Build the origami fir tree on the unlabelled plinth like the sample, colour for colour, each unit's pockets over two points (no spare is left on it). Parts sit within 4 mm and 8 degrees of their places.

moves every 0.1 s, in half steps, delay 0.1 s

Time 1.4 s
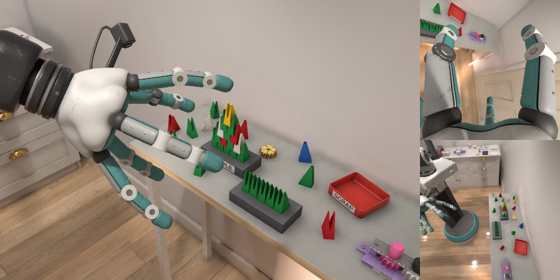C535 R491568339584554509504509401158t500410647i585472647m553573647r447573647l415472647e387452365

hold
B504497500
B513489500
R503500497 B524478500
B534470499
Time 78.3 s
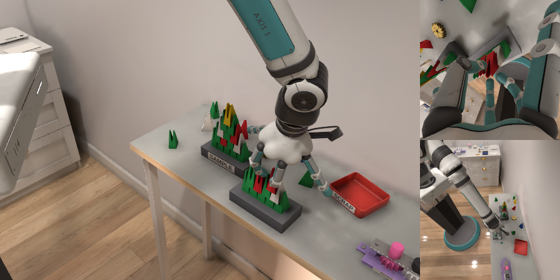C535 R533630402493596528426513434030t500477647i611464631m513518646r487519647l390464632e475490372

R481470516500498500500i503499497l498499498
R467472530500490496500
R452468545499480491500
R438462557501472486500
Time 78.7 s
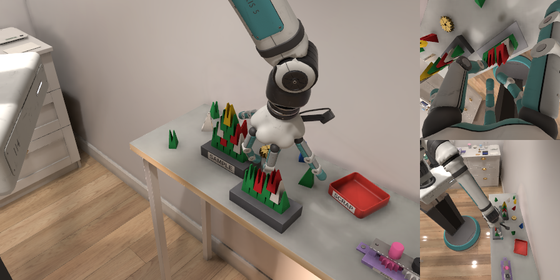C535 R528623407494596527430515430030t500477647i611464631m513518646r487518647l388463629e470484373

R431460565501468481500
R428458568501466481500
R428460568503464482500
R428466568503462482500
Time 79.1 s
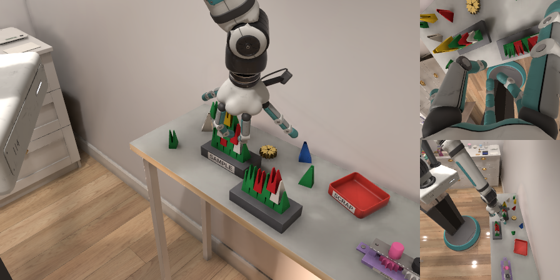C535 R513614422500596527452524415030t500477647i611464631m513518646r487518647l387463629e458473380

R427470570502462484500
R427476574503464488500
R429486575500470494500
R431498576499480504500
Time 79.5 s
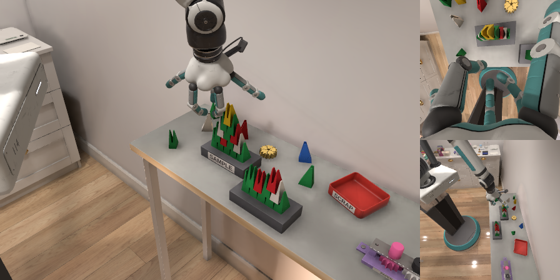C535 R497609438503596528481529406030t500477647i611464631m513518646r487518647l387463629e446467385

R432512578497488512500
R435528575497494514500
R440544571496498516500
R444558564495500513500
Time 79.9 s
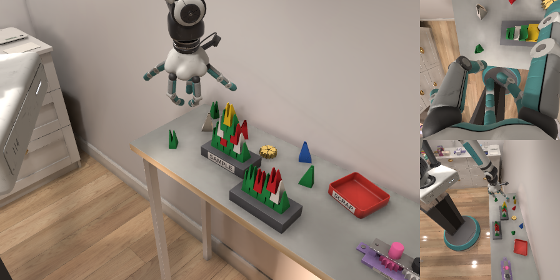C535 R482613456494597525486524404030t500477647i611464631m513518646r487518647l387463629e442470395

R449568557496500511500
R458576546496498509500
R470580533498498506500
R481574520
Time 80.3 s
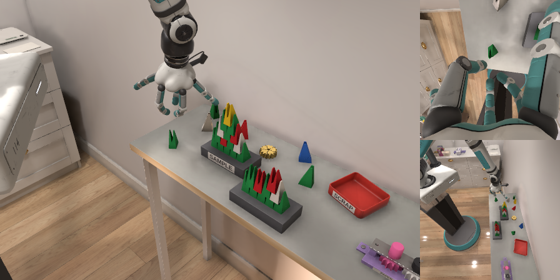C535 R471630468486597521486519403030t500477647i611464631m513518646r487518647l387463629e445482410

R489558511
R494540504
R496524500
R497516497500500500500
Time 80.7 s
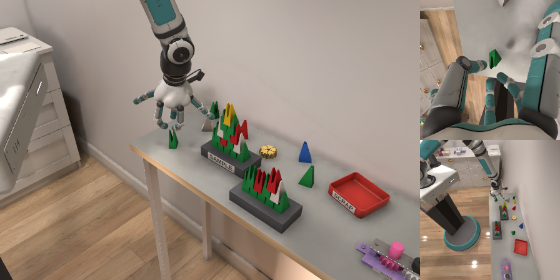C535 R469642471485597521486519403030t500477647i611464631m513518646r487518647l387463629e448492417

R499512497
R499508497
hold
hold
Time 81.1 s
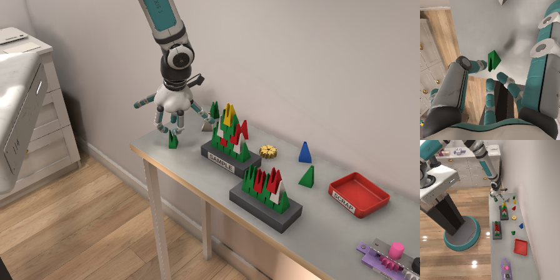C535 R469645471485597521486518403030t500477647i611464631m513518646r487518647l387463629e449495418

hold
R498508499
R498520499
R498528499
R498528499
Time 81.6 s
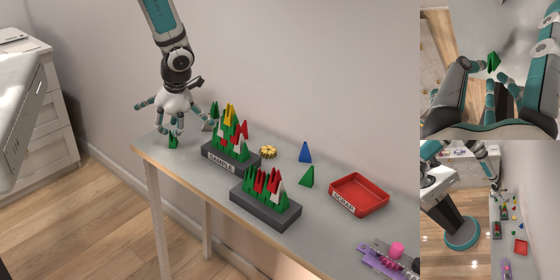C535 R469647471485597521485518403030t500477647i611464631m513518646r487518647l387463629e449496419

R498522499
R497516497
R499508497
R499502497
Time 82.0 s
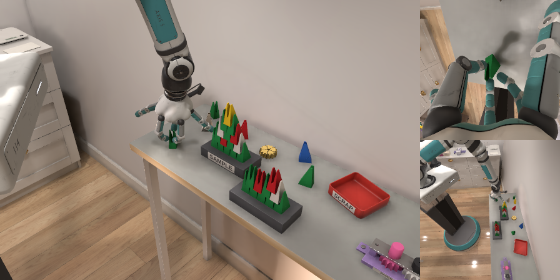C535 R469653471485597521485518403030t500477647i611464631m513518646r487518647l387463629e451501421

hold
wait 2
R499500497t500503500m498498500r502497500
Rt500505500m497496500r503496500
Rt500505500r503495500
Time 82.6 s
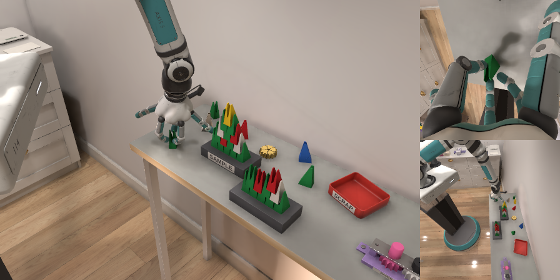C535 R469653471485597521486518403029t500478647i611464631m513518646r487518647l387463629e451501421

Rt500505500m497496500r503495500
Rt500505500m497496500r503495500
Rt500505500m497496500r504495500
Rt500501499m500499499r501499499
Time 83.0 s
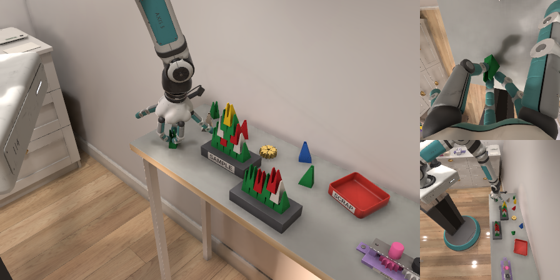C535 R469653471485597521486518403018t500483647i611464631m510514647r490513647l387463629e451502421

Rt500504497i500500499m498497497r503497497l502501502
R496490499t500506496i497501503m498496497r503496496l506502505
R499476497i495502504r502496497
R502454494i495502504r501496498l506502505
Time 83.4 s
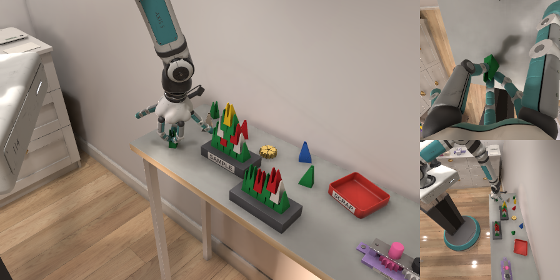C535 R469653471485597521485518403015t500484646i609465633m509513646r492512646l389464631e451501421

R506434490503500499500i496501503l506502505
R517418483503500497500i494502505l506502505
R527408476504502495500i494502504l506502504
R534406468506502491500m499496499l506502504
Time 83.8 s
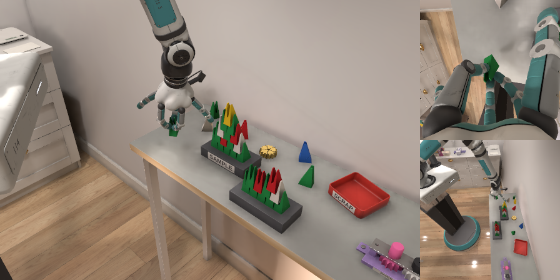C535 R471639469486597522486520403014t500484646i604466637m508513646r492512646l396466637e448490415

R539408462507502488500i499500501l506502504
R543412457508504486500i498501501l506502504
R547418452509510484500
R553432444507524488500i499500501r500496499
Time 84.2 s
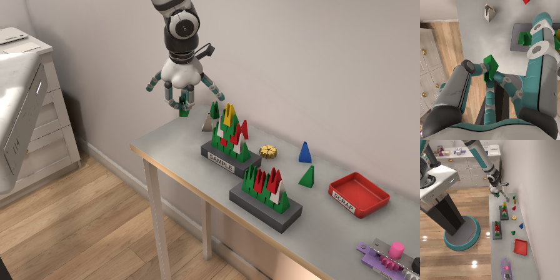C535 R480619462495596528485527405014t500485646i600468640m508512646r492512646l403468641e444475402

R559448433505536493500i498500501
R563466424502538501500
R562478419499536508500i501500499m500496498
R566486416497532512500i500501500
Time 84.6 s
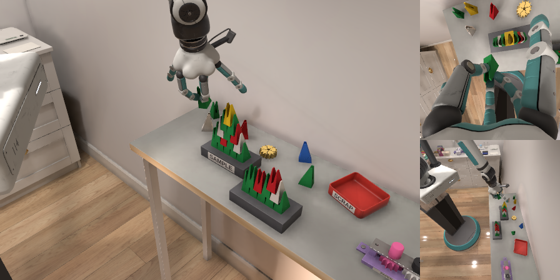C535 R494607448507595531465532412014t500484646i597468642m508512646r492511647l406469643e442466389

R566490416495528513500i499501501r500496498
R564494416495524513500
R566496416495522513500
R566502416497520512500t500506497i500499500m500496498
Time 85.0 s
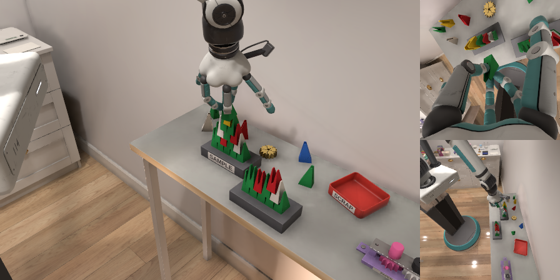C535 R509605430504596528444525421014t500484646i596469642m509512646r492511646l406469643e448467381

R565508418498518510500
R558518426498514506500
R549526438499510502500i501500499
R532532457500506500500
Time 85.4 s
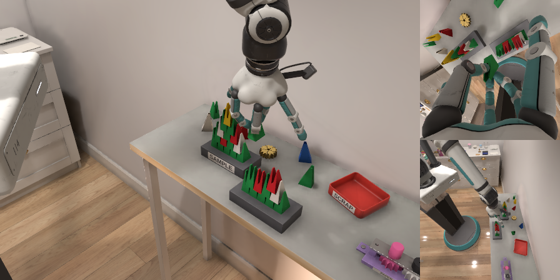C535 R523607412500597526432519430014t500485646i597468642m509512646r491511646l406469643e457472375

R517532474
R506524490i499500500r500496499
R502516494
R500512496i497501501
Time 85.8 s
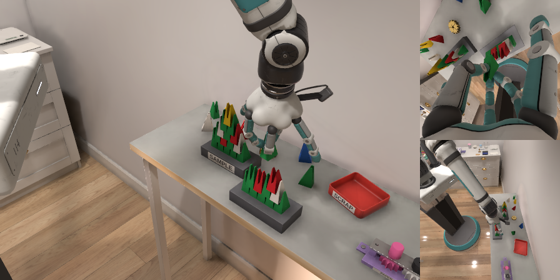C535 R529614406500597526430519431014t500485646i597469641m509512646r491511646l406469643e464477373

R499508497
hold
hold
hold
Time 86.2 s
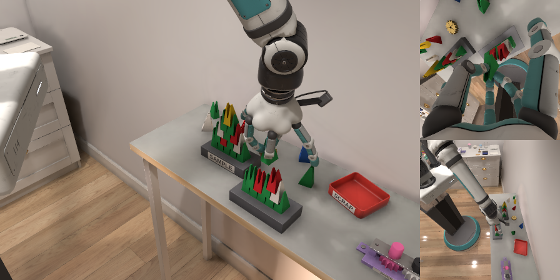C535 R529617406501597526430519431014t500485646i594469643m509512646r491511647l406469643e465478373

R499510497497498501500
R501522498494496504500
R500528500496496505500
R500530500496496505500
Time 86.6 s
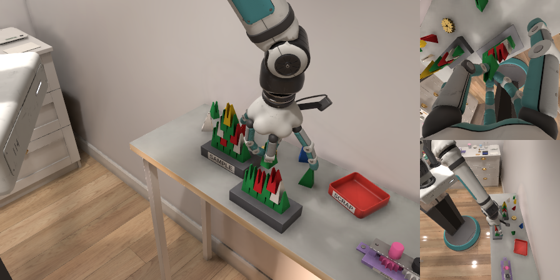C535 R529620406498597523431515430014t500485646i594469643m509512646r491511647l406469643e466480374

R498532499
R498532499
R497530497
R497528497
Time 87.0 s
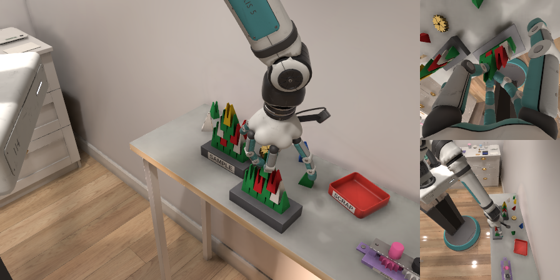C535 R529628406496598521431513428014t500485646i594469643m509512646r491511647l406469643e471485376

R499524497
R498522499
R498514499
R499508497
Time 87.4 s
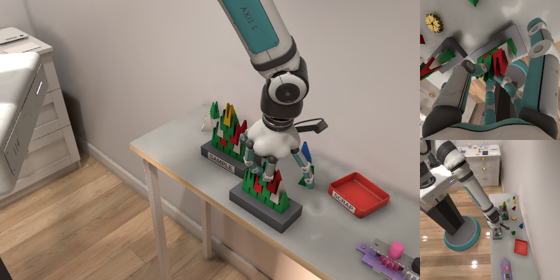C535 R529633406496598521431513428014t500485646i594469643m509512646r491511647l406469643e473489376

R499504497m501496499
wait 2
Rt500503498m500498499r500498499
Rt500499500m499500500r500499500
Rm500501500r500501500
Rt500499500m501501500r499501500
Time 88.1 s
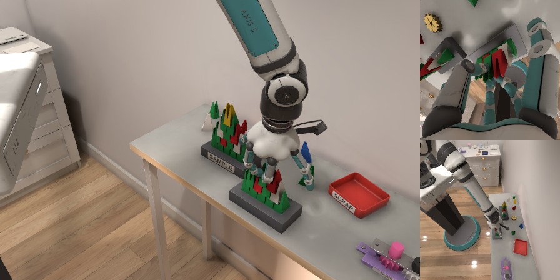C535 R529634406496598522431513428015t500483646i594469643m508513646r491512647l406469643e474490376

Rm502501500
Rt500499500m502501500r498501500
Rt500495500i501500499m504504500r496504500l499500499
Rt500493500i510497494m506505500r494507500l490497494
Rt500495500i514495491m504504501r496506500l487496491
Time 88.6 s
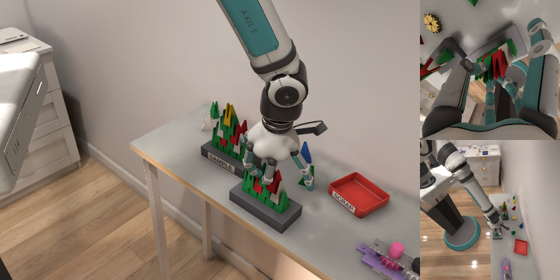C535 R529634406496598521431513428020t500481646i594470642m510515646r490514647l406469643e474490376

R499498497t500498500i514495491m502502501r498503500l488496491
R499492497t500501500i510497492l491497492
R499482497t500501500i506498495l491497492
R499472497i504499496
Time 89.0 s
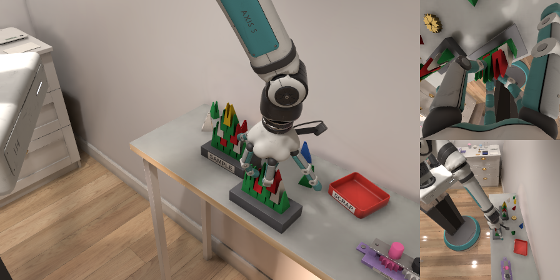C535 R529634406496598521431513428031t500477647i609465633m514518647r486519647l396466637e474490376

R498464499
R493460506500496500500
R486464518501490498500
R479462537503476493500
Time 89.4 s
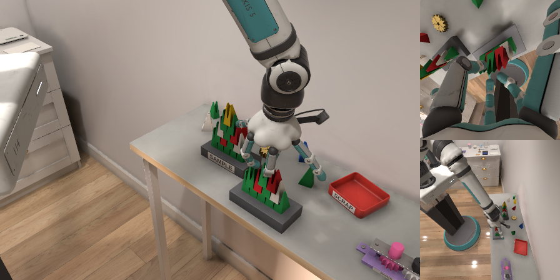C535 R529627407496598521432513428030t500477646i612464629m514518647r486519647l388464630e470485376

R471456557503458486500
R462454573505444483500
R459454581506434479500
R458458584507428477500
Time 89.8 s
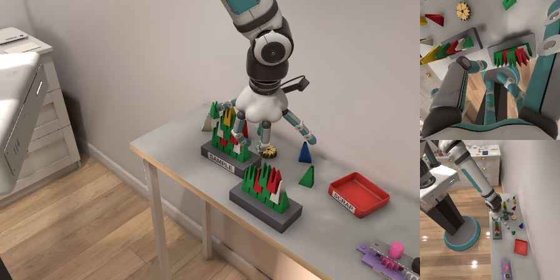C535 R523618419499597523458520412030t500477646i612463629m514518647r486519647l388464630e463478381

R456464588507428477500
R457470591506430479500
R457476593506430481500
R460482596505428483500
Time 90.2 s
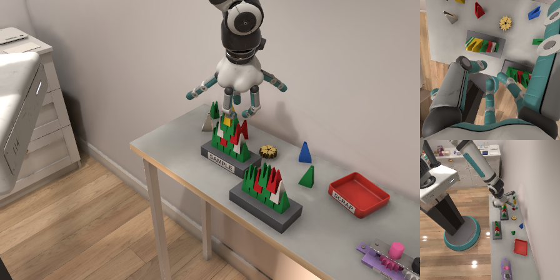C535 R513610439502596528515527405030t500477646i612463629m514518647r486519647l388464630e454473387

R461490597504428484500
R463502597504428484500
R465512598501426486500
R469526595501426486500
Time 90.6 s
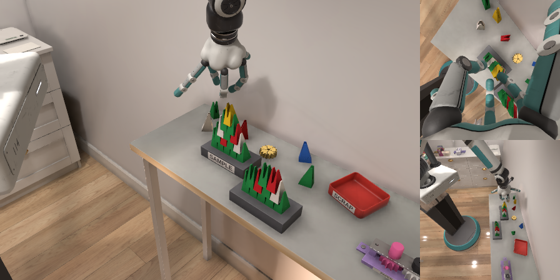C535 R505608462498595530566524429030t500477646i612463629m514518647r486519647l388464630e450476397

R473540590501426486500
R478556582503432488500
R483570571504444491500
R487580555503460493500
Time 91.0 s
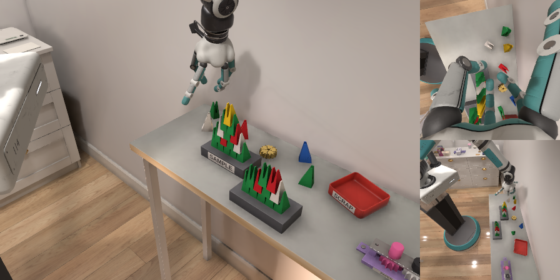C535 R498617482492596527596515476030t500477646i612463629m514518647r486519647l388464630e452488410

R491584539501476496500
R493576523501488498500
R496560509
R497542501503500499500
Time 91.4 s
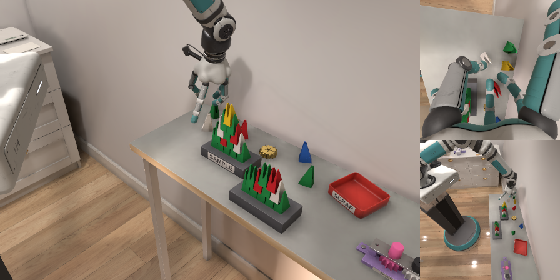C535 R496636492489596525599512498030t500477646i612463629m514518647r486519647l388464630e455505419

R498528499
R500516500
R499512497
R499506497
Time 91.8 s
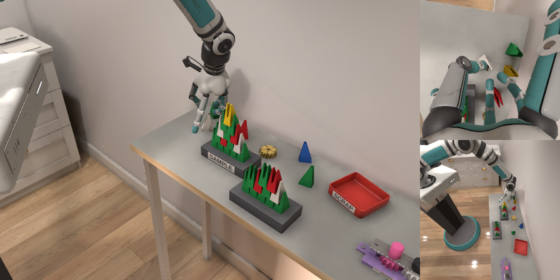C535 R496643493489596526599512498030t500477646i612463629m514518647r486519647l388464630e457511421

hold
R497498497
R497498497
hold
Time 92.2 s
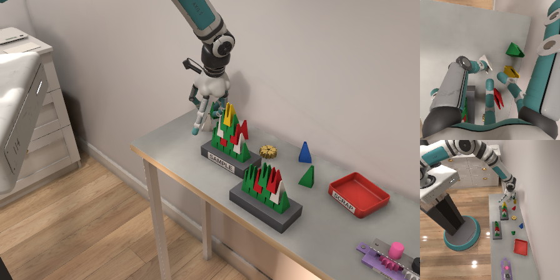C535 R496645493489596526599512498030t500477646i612463629m514518647r486519647l388464630e457511421

R499504497
R499514497
R498522499
R498526499
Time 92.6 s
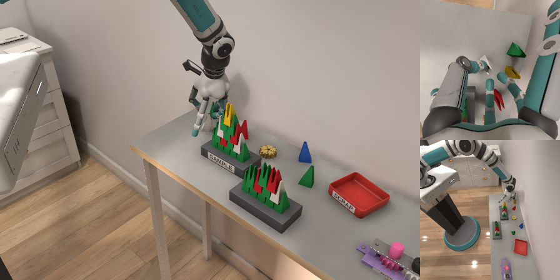C535 R496646493489596526599512498030t500477646i612463629m514518647r486519647l388464630e457513422

R496524499
R497518497
R499508497
R499504497
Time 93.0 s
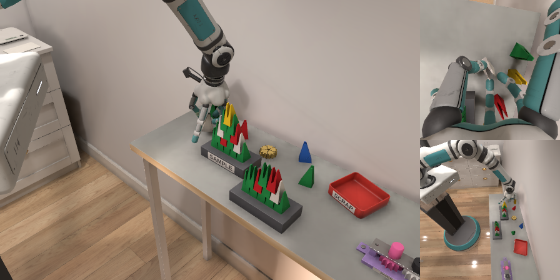C535 R496652493489596526599512498030t500477646i612463629m514518647r486519647l388464630e458517423

hold
hold
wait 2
R499500497t500503500m498497500r502497500l499500499
Rt500505500m497496500r503496500
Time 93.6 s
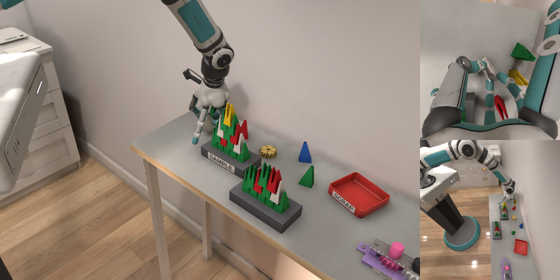C535 R496653493489596526599512498030t500477646i612463629m514518647r486519647l388464630e458518423

Rm497496500r503496500
R498498499t500505500m496496500r503496500
Rt500505500m496496500r503496500
Rt500505500m496496500r503496500
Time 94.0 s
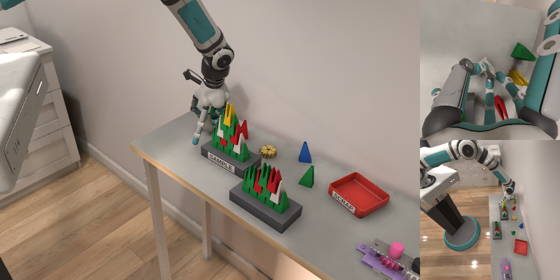C535 R496653493489596526599512498020t500482647i612463629m511515647r489515647l389464631e458518423

Rt500500499m498497500r501499500
R499496497t500503498i499500501m498497498r502497498l499499499
R499488497t500506496i496501504m497495496r503495496l502500502
R498478495i494502505m498496497r502496497l505501504
